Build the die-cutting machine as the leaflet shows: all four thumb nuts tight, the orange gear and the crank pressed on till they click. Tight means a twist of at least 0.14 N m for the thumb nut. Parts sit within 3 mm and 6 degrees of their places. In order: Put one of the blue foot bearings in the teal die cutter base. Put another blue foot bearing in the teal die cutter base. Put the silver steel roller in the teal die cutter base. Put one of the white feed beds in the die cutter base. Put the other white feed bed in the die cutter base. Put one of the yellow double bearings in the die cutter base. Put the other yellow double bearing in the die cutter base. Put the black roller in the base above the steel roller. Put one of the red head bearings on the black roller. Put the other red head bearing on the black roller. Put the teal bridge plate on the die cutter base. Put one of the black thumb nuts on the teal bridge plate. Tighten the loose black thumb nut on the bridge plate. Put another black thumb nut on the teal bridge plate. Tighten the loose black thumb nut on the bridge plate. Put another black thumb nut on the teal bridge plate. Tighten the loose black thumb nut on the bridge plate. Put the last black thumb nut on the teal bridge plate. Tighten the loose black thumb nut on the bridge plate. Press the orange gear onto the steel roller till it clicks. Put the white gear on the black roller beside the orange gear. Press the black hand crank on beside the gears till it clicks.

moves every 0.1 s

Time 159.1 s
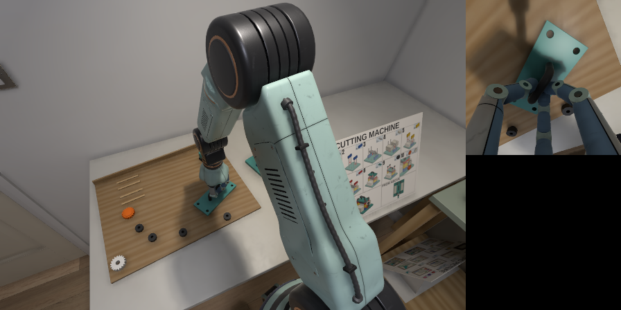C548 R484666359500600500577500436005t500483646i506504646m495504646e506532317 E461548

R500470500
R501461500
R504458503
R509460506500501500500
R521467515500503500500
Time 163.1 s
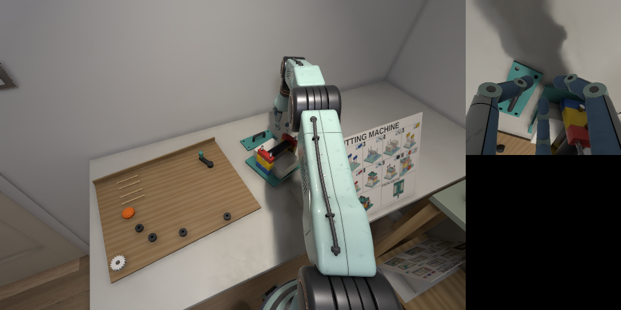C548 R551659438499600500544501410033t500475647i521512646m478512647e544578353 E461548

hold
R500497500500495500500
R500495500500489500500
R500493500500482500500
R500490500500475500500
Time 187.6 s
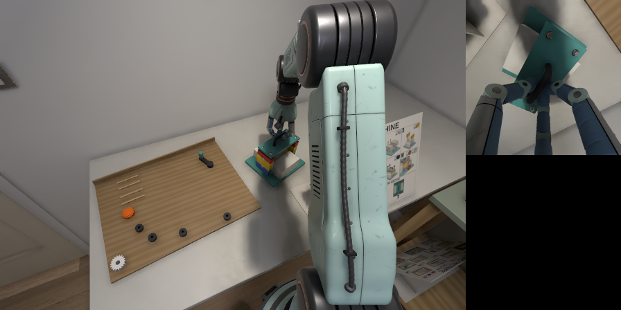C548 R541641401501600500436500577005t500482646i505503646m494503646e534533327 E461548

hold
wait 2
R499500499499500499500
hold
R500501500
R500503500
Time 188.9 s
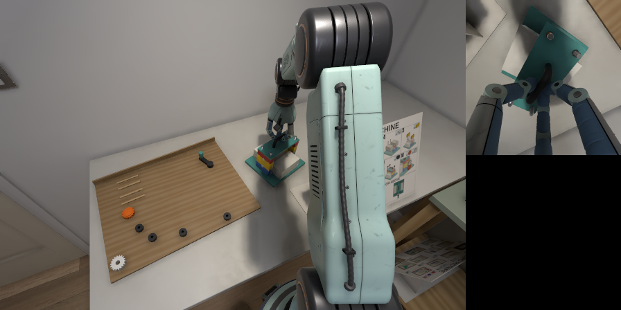C548 R540643401502600499436502577005t500482646i505504646m494503646e534534328 E461548

Rt500501500i499499500m501499500
Rt500498500i502501500m498501500
Rt500497500i503502500m497502500
Rt500492499i511506499m489506499
Rt500490499i514508499m487507500
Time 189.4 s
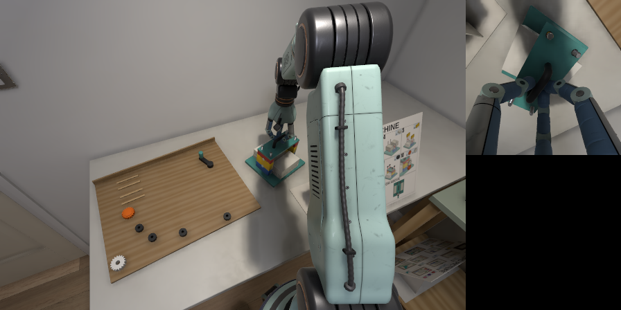C548 R540643401502600499436502577014t500477647i509506646m490506646e534534328 E461548

Rt500495500i512506500
Rt500502500
Rt500505500i502501501
Rt500504500
hold
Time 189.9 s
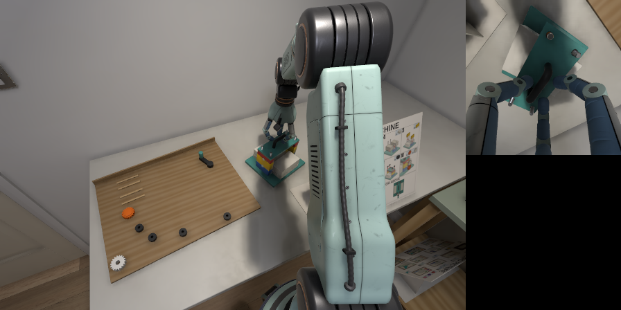C548 R540643401502600499436502577032t500476647i521512647m480512646e534534328 E461548

hold
hold
R500492500
R499483499
R494478492500497500500
R488481483500494500500
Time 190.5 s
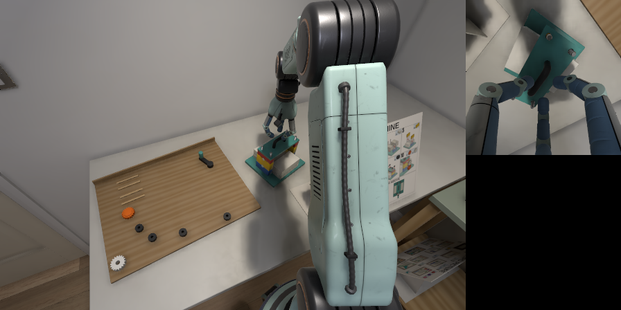C548 R539637399502600499434501576032t500476647i520512647m479512646e533531324 E461548

R479495472500489500500
R473511463499486501500t500498500i502501500m498501500
R469519459499484501500
R467520457500483501500
R467520456500483501500
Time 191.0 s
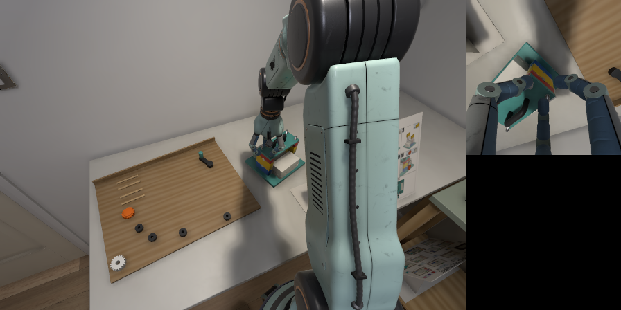C548 R525641380501600500417501556035t500474647i522513647m478513646e527523314 E461548

R467520455499483500500
R468520456499483500500
R468520457500482501500
R468520457500483501500
R468520456499483501500
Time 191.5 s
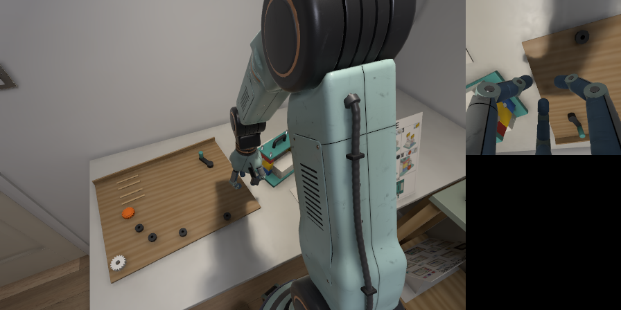C548 R507653356501600501404501527036t500474647i522513647m478513646e520520306 E461548

R470519459499484501500
R473516464499486501500
R480512473500489501500
R488508483500493501500
R494504492
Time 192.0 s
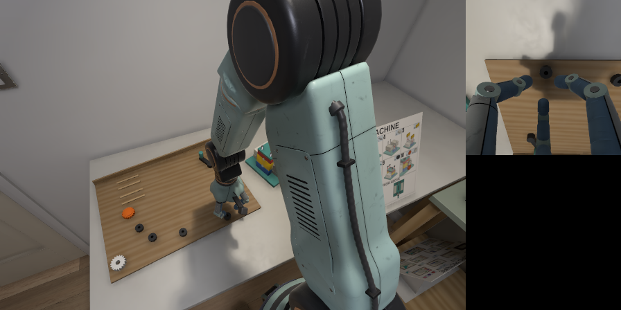C548 R494660340500600501400500503036t500474647i522513647m478513646e513521304 E461548

R498501498
hold
hold
R500508501
R501516501499499500500
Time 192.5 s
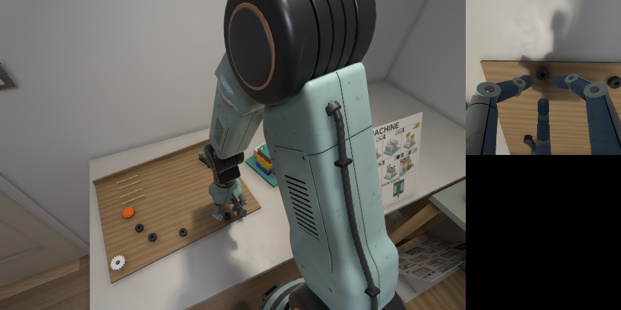C548 R493662339500600500400500503036t500474647i522513647m478513646e512522305 E461548

R501523501
R500525500
R500522500
R500515500
R500508500
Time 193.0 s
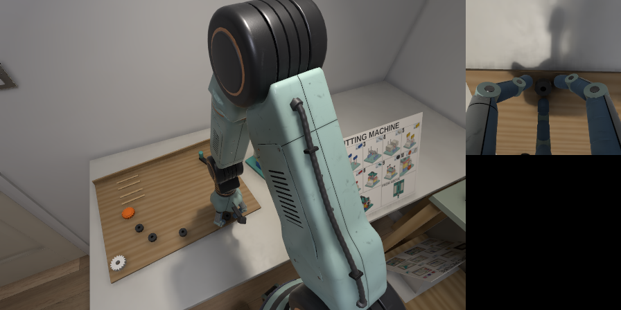C548 R494673339500600499400500502036t500474647i522513647m478513646e507529314 E461548

hold
hold
Rt500505500i496497500m504498500
hold
Rt500505500i495497500
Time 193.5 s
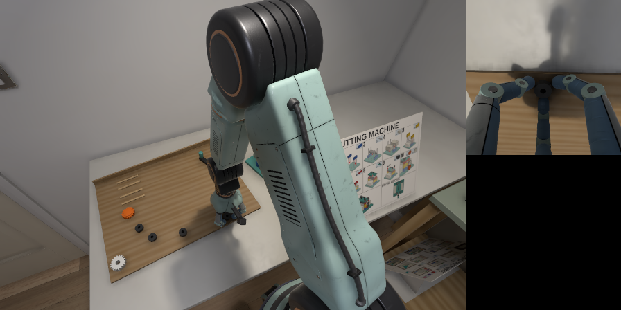C548 R494674339500600499400500502029t500478647i519511647m480511646e507530314 E461548

Rt500505500i495497500m504498500
Rt500505500i495497500m504498500
Rt500505500i495497500m504498500
Rt500502499i498499499m501499500
Rt500505497i494496496m505497497
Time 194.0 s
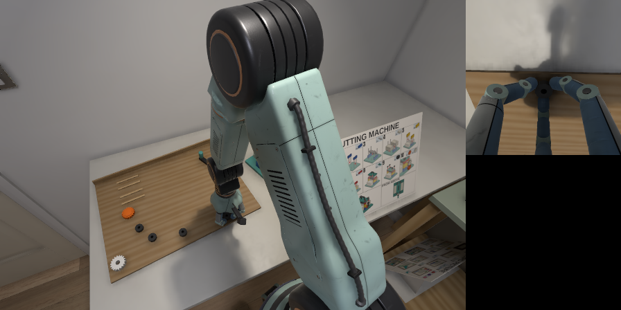C548 R494674339500600499400500502022t500482647i516509648m483510647e507529314 E461548

Rt500508496i490494494m509495495
Rt500509496i488493494m511494494
hold
hold
R500492500
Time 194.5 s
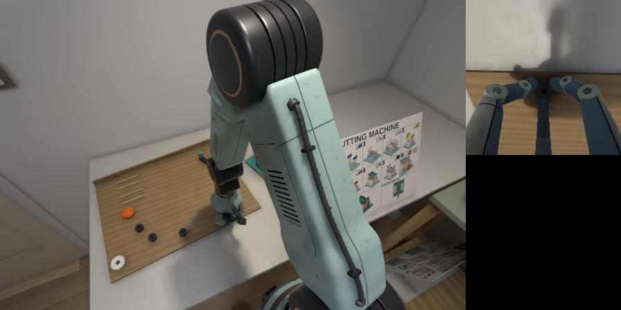C548 R494674339500600499400500502020t500483646i515509647m484509646e507530314 E461548

R501482501
R504472505500498500500
R508466511500495500500
R517468522500490500500
R525475533500486500500
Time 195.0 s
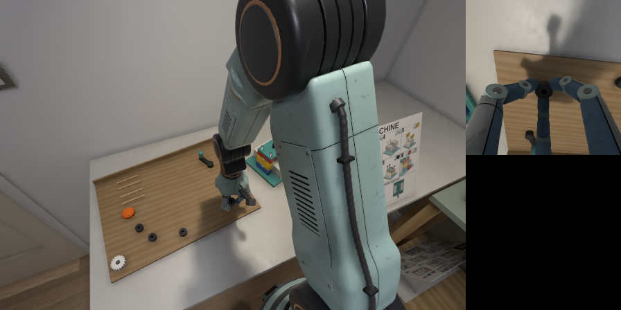C548 R499658346500600500400500491020t500483646i515509647m484509646e515521306 E461548

R529479539500484500500
R530480540500483499500
R530480540500482499500
R531480541500482500500
R531480542501482500500
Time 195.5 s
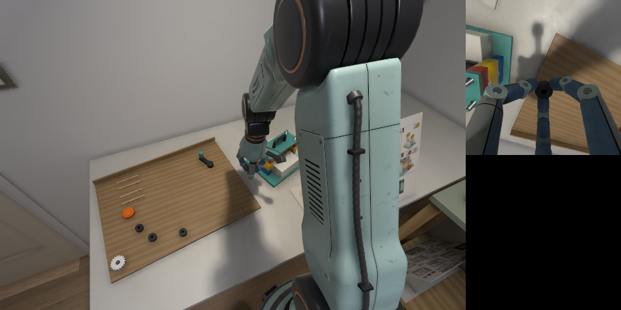C548 R516647368499600499408499460020t500483646i515509647m484509646e524521309 E461548

R531480541501482499500
R530480540500483499500
R530480540500483499500
R531480541501482500500
R531480541501482500500
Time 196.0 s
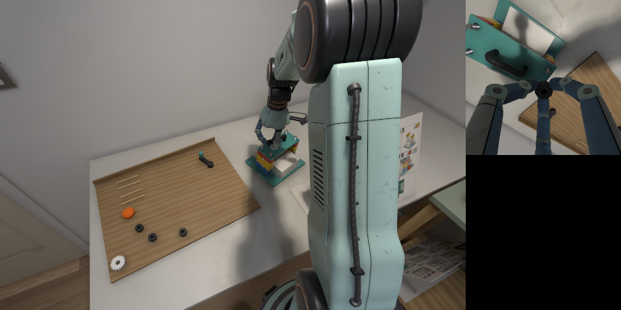C548 R533635390499600500427499432020t500483646i515509647m484509646e530525317 E461548

R531480541501482500500i489493494m510496496
R531481541501483499500
R530482539500484499500
R527486536500485500500
R521500528501488500500
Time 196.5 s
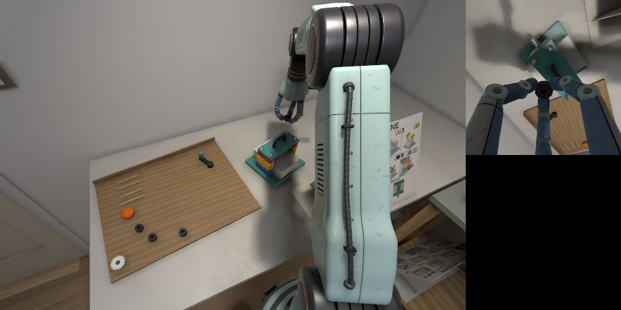C548 R549626411500600500451500413020t500483646i516509647m484510646e538534328 E461548

R514514518501492500500
R506523509501496500500
R502526503
R500524500
R499519499
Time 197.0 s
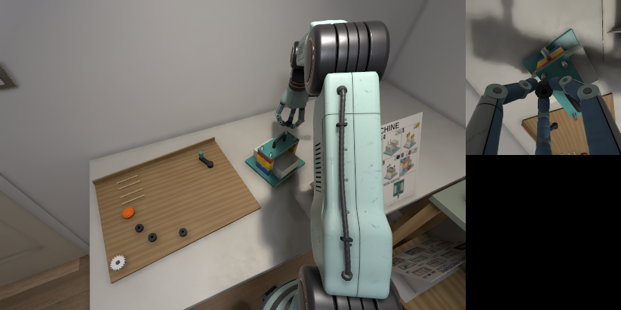C548 R552638414500600500456500410020t500483646i516509647m484510646e540541335 E461548

R499511499
R500503500
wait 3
R500501500
R500503500502499499500
R500504500
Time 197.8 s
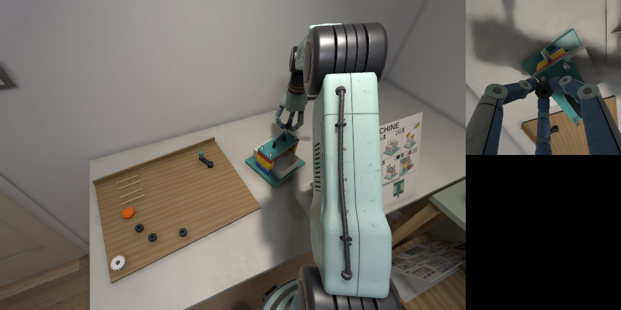C548 R551641414500600502456502410020t500483646i516509647m484510646e540542335 E461548

R500503500502500500500
R500505500502500500500
R500505500
R499505500
R500505500
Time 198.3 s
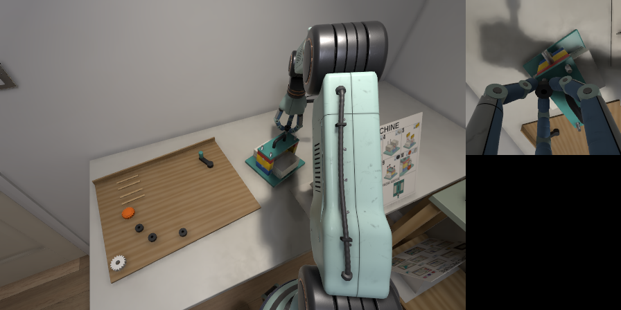C548 R551643414500600504457504410020t500483646i516509647m484510646e540542335 E461548

R500505500
R500505500
R500505500
R500505500
hold
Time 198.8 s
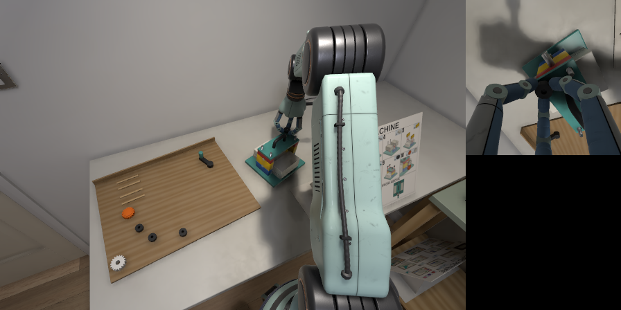C548 R551646414501600504457504410020t500483646i516509646m484510646e540543336 E461548

R500500500
hold
hold
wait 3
R499500500499510500500
R500500500496521500500
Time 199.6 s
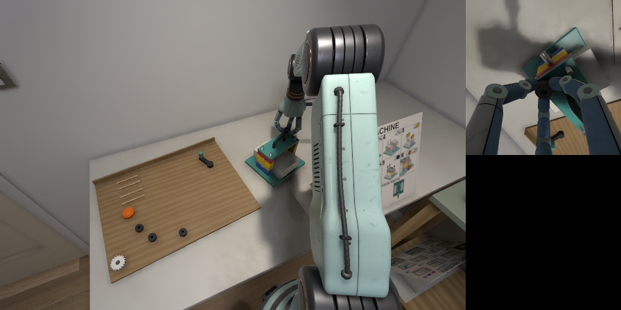C548 R551645414501600503447503415020t500482647i516508646m485510646e540543336 E461548

R500501500494528501500i488494494m508495496
R500501500494534501500
R500501500494544499500
R500501500493554497500
R499501501493558496500
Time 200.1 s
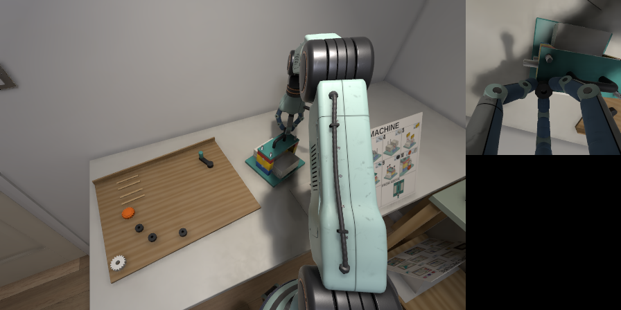C548 R552646414499600491402497480020t500482646i516508646m484509646e541549340 E461548

R500501501494559495500
R500501500496558493500
R499501500497558492500
R499500500499558492500
R500500500499560492500i487495494m507495497
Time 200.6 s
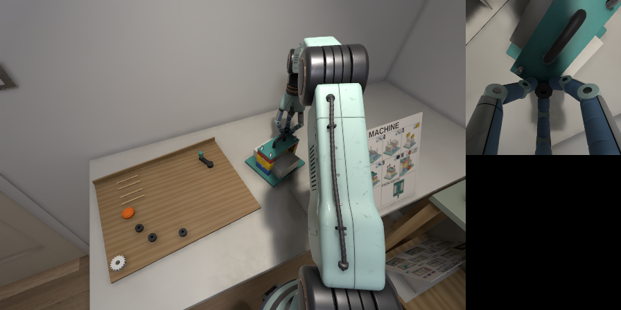C548 R551646414498599486438510578020t500482647i516508646m485509645e542552343 E461548

R500500500499559492500
R500501500499558492500
R500501500499559492500
R500500500499558492500
R500501500498559491500
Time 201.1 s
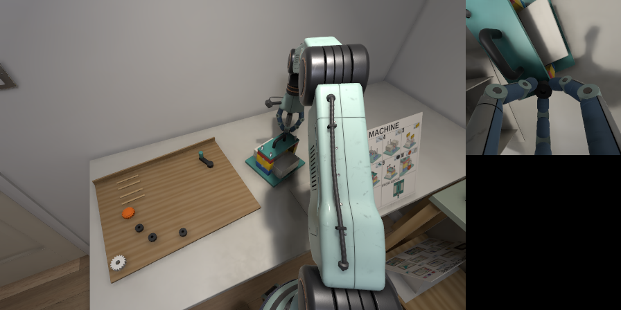C548 R551646414498599486543513589020t500482647i515508646m484509646e542553343 E461548

R500501500498558492500
R500501500499558492500
R501501500499558491500
R500501500499559491500t501510496i489495496m509496496
R500501500499558492500
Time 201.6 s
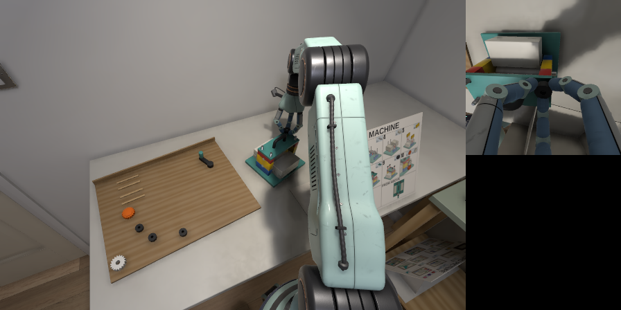C548 R551646414497599487600503502020t500483647i515509646m483509646e542553343 E461548

R501501499499559492500
R501501499498558492500t501509496i489494495m510495495
R500501499498558492500
R500501499498558491500t500506497i491495496m508496496
R500501499498559491500t500502499i497498499m503498499
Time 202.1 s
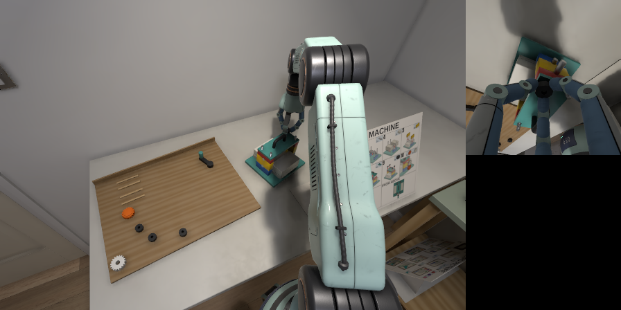C548 R551646415497599487547489412020t500483646i516509647m483510646e542553343 E461548

R500501499499554492500t500499500i501500500m499500500
R500501499499535495500t500497501i502502500m497501500
Rt500497500m497502500
Rt500498500m498501500
Ri501501500
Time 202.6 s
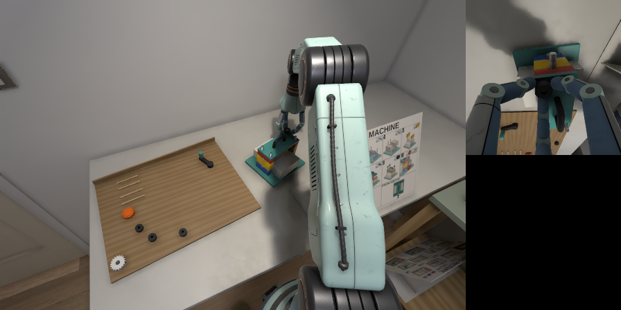C548 R551646414497599486506487401027t500479647i518511647m481511647e542553343 E461548

R500499500500496500500
R501497501501477503500
R500494501501456506500
R500494501501447508500t500499500
R500496501501445508500
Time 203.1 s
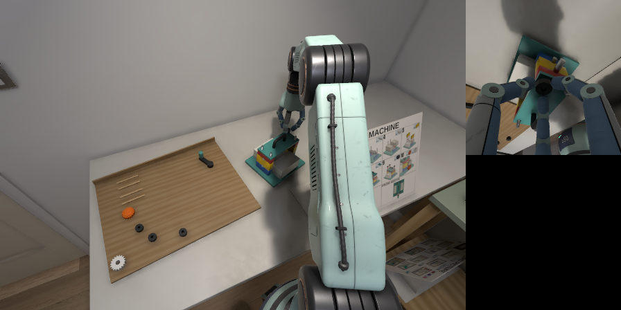C548 R551644415497599487566492425028t500478647i519511647m480511647e542552342 E461548

R501499500501445508500
R500500500501445508500
R500500500501445508500
R500500500501445508500
R500500500501445508500
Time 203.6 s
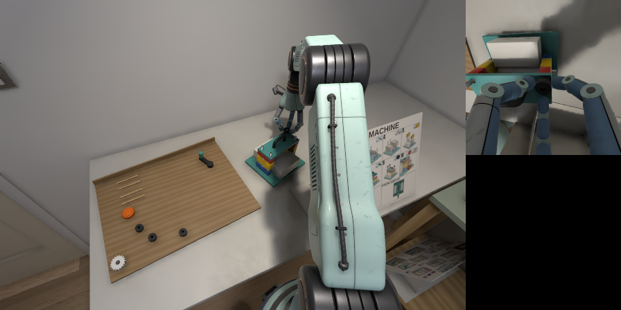C548 R552644415497599486598505519028t500478647i519511647m480511647e542552342 E461548

R500500500501445508500
R500500500501445508500
R500500500500445508500
R500500500500445508500
R500500500501445508500
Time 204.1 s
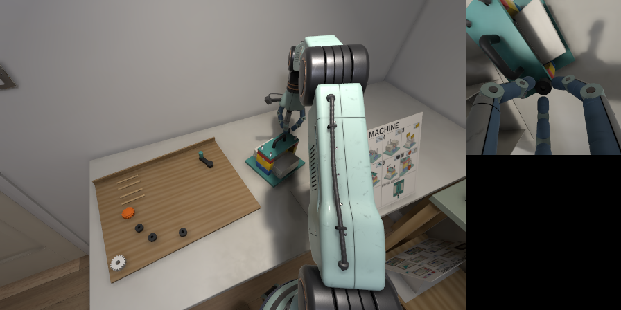C548 R551644415498599486533514593028t500478647i519511647m480511647e542553343 E461548

R500500500501445508500
R500500500501445508500
R500500500501445508500
R500500500501445508500
R500500500501444508500
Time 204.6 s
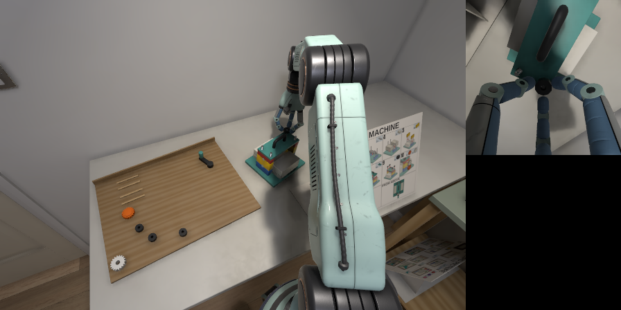C548 R552644415498599486435509575028t500478647i519511647m480511647e542552343 E461548

R500500500501444508500
R500500500501445508500
R500500500501445508500
R500500500501445508500
R500500500501445508500
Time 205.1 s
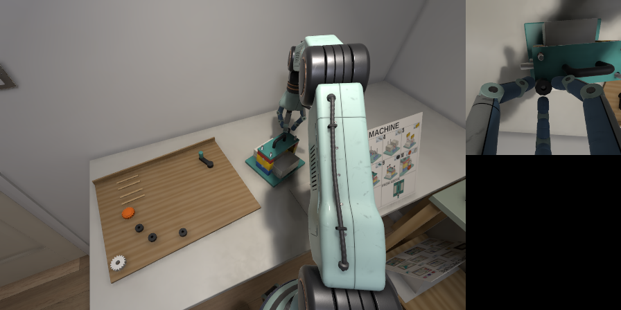C548 R551644415498599486402495482028t500478647i519511647m480511647e542552342 E461548

R500502500501445508500
R500504500501444508500t500505500i495497500m504498500
R500505499501445508500
R500505499502448507500t500505500m505498500
R500503499501468505500t500501500i498499499m501500500
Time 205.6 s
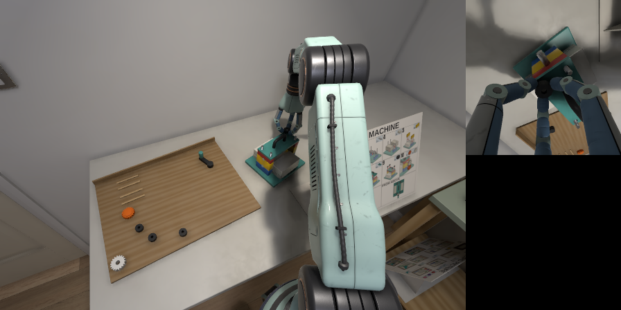C548 R551646414498599487461487409022t500482647i516510648m483509647e542552343 E461548

R500502499500489502500t500504498i494495497m506498497
R500501500500498500500t500507497i491493495m510495495
Rt500507497i492493496m509495496
R499500500500504499500m508496496
R500500500500523497500
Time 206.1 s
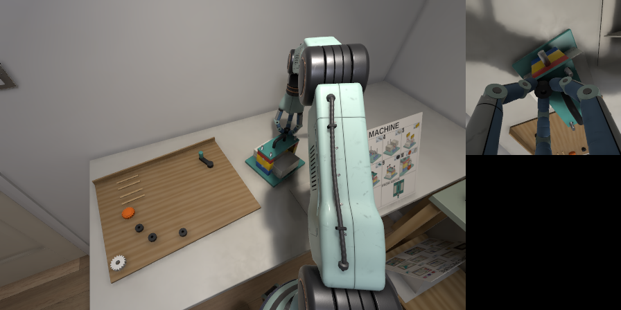C548 R551646414498599487459487410021t500482647i515509647m484510646e542552343 E461548

R500500500499544494500i493494496
R500500500499554492500
R500501500499555492500t500508496i490494495m507493496
R500500500499555492500t500509496i489493494m508492496
R500500500499556492500i488493494
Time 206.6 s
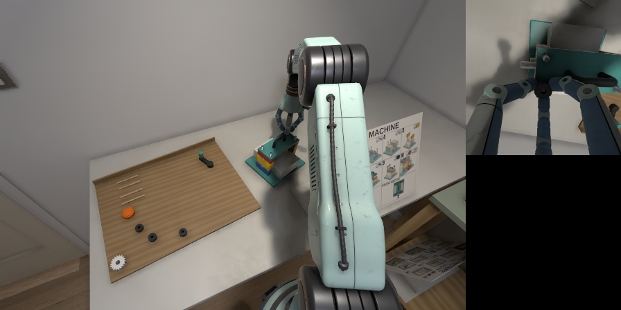C548 R551646414498599487401496485020t500482647i516509647m485510646e542552343 E461548

R500500500499556492500
R501500500499556492500
R501500500499555492500
R501500500499554492500
R501500499499555492500
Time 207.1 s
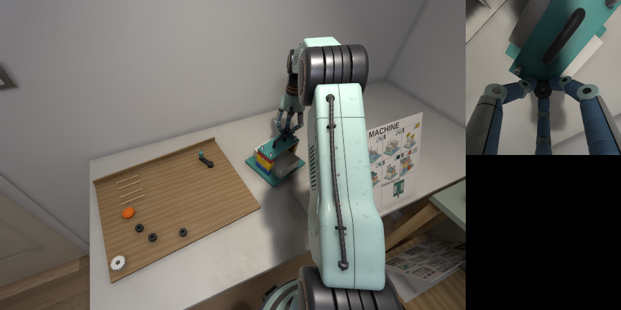C548 R551646414498599487438510578020t500481647i515508647m485509646e542553343 E461548

R500500499499556492500
R500500499499555493500
R500501499498555493500i489494495m507492496
R501501499498556492500
R501501499499555492500
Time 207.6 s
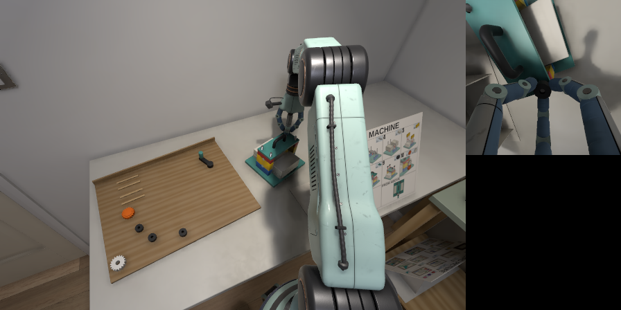C548 R551646414498599486537514592020t500481647i514509646m484509646e542553343 E461548

R500500499499555492500
R500500499498555492500t500510495i491494495
R500501499498556492500
R500501499499556492500
R500500499499555492500i492493497m509492495
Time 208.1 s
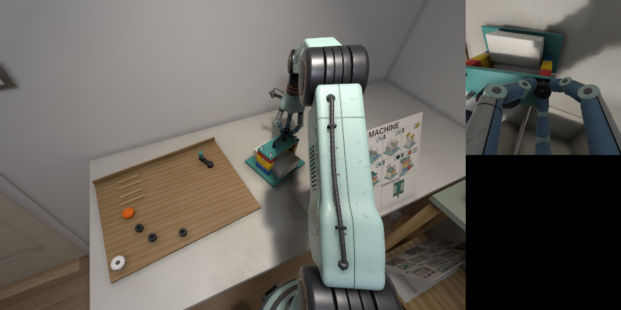C548 R552646415497599487599504513020t500482646i514509645m484509647e542553343 E461548

R500500499499555492500
R499501499498555492500
R499501499498555492500
R499501499499555492500
R499501500499555492500t500507497i493494497m507493496
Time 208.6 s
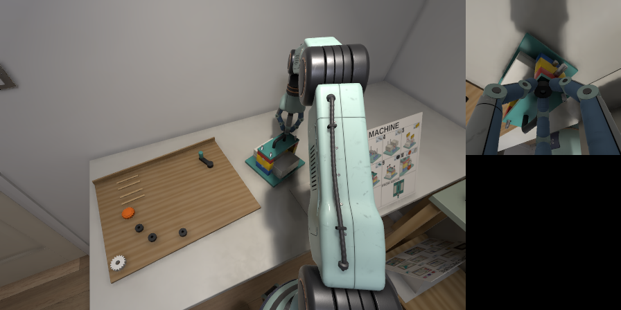C548 R551646414498599487562491422020t500482646i515509647m484509647e542552343 E461548

R499501500499555492500t500502499i498498499m502498499
R500501500499551493500t500499500i501500500m499500500
R500501500499532496500t500496500i502501500m497501500
R500501500499512498500t500497500
hold
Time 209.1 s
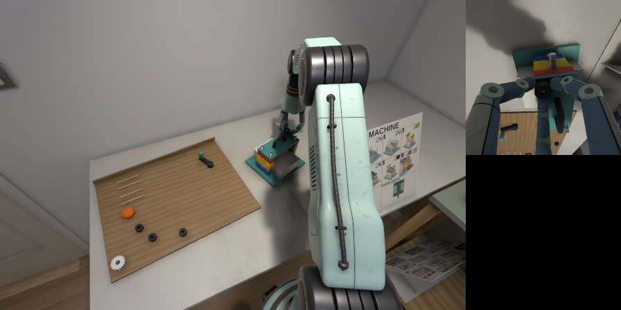C548 R552646414498599486506487401026t500479646i517510647m481511647e542553343 E461548

hold
R500497501501477504500i502501500
R500494501501454507500
R500494501501445508500
R500496501501445508500
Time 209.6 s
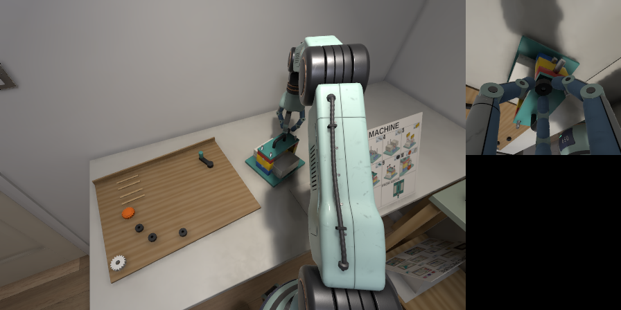C548 R551644415497599486565491425028t500479646i519511647m481511647e542552343 E461548

R500498500501444508500
R500499500501444508500t500499501
R500500500501445508500
R500500500501445508500
R500500500501444508500
